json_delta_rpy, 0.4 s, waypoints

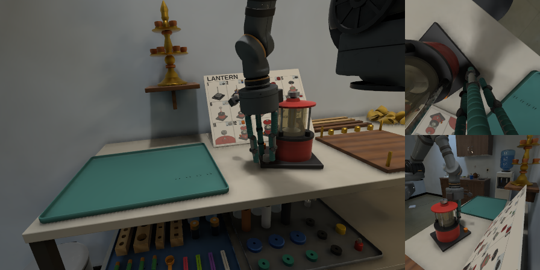R 425 -222 38, -6 -10 -99, -46 88 -6, 36. Base. Camera 254 328 286, 54 -78 -30, -83 -55 -7

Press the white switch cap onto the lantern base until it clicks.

{"arm": {"position": {"x": -0.6, "y": 0.4, "z": 9.3}, "rotation": {"roll": 0.0, "pitch": -0.1, "yaw": 0.0}}}
